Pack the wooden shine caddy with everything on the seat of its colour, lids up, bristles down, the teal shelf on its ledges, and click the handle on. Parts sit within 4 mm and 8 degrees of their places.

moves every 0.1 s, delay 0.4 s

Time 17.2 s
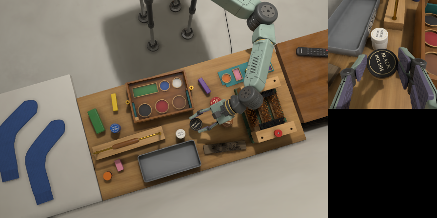C584 R542759261431562463453500588053e608740369

R442501519500484501500e489442496
R445502518500485500500e482449488
R446502518500485500500e479473477
R444502518500485500500e475491466
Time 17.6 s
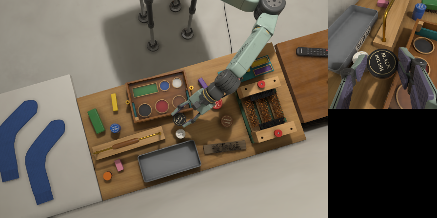C584 R522755267440562450437501577053e610730372

R454500514499487501500e474496467
R467499510499490501500
R483499505500494501500
R494500502
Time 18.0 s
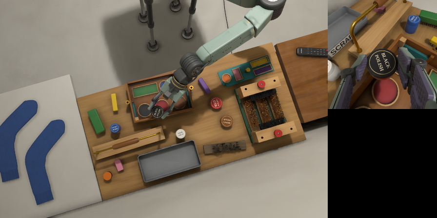C584 R496756276454562437420501559053e600711363

R499500500
hold
hold
R500510499
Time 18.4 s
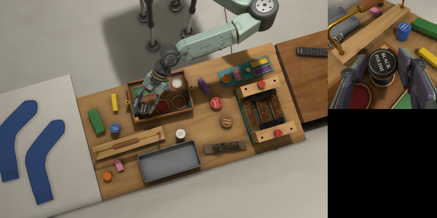C584 R487756278460562432414501551053e594710355

R500523499
R500530499
R500529500
R500523500
R500517500e499509497
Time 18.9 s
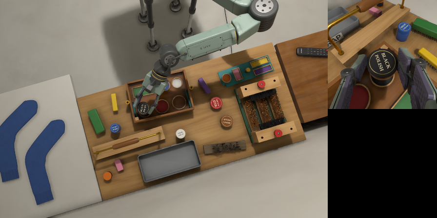C584 R487757278460562432414500551053e594711355

R500509500
hold
hold
R500501500500500500512
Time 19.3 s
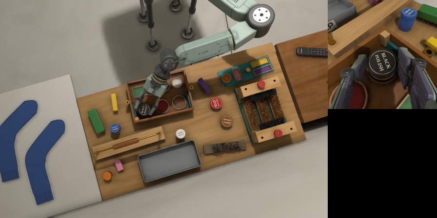C584 R487770278460561432414500551053e595721353

hold
hold
hold
hold
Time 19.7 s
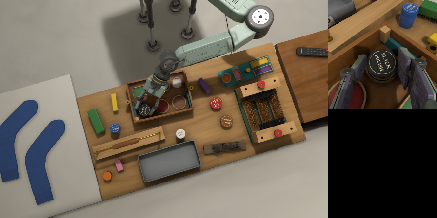C584 R487771278460561432414500551053e594721352

hold
R501496500
R501486500
R503473500500499500511
